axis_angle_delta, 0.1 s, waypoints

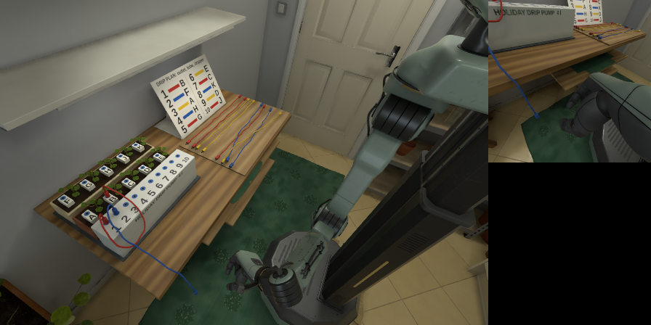R 333 427 781, 32 34 -89, 56 -82 -11, 14, tips 20 33 149, 21 79 150, 8 53 90, -13 48 80. Base. Camera 228 675 1613, 27 -64 -72, -88 -47 9

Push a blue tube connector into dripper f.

position: 0.0 0.0 -9.3; rotation: -0.63 0.51 -0.59 7.4; gripper: 1.5; thumb: 0.0 0.1 0.0; index: 0.0 0.1 0.0; middle: -0.1 0.0 0.0; ring: 0.0 0.0 0.0
base: 0.1 0.0 0.0
